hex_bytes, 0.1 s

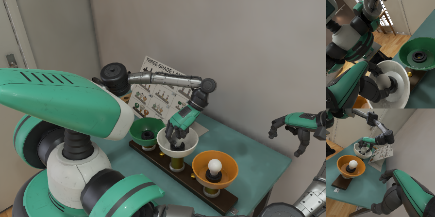R 359 549 599, -9 99 12, -56 -14 82, 70, tips 15 5 124, 23 90 125, 6 89 125, -10 40 66, -21 39 60. L 47 641 737, 0 100 0, 88 0 47, 36, tips 21 -20 124, 23 -74 126, 5 -69 125, -10 -42 56, -22 -42 51. Base. Camera 823, -1 57 82, 100 1 0

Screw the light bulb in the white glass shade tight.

80080080080080080045F8008008008008008008008008008008008008008008008028047F88008008009B78008008008017F2802800800800800800800800800800800800800
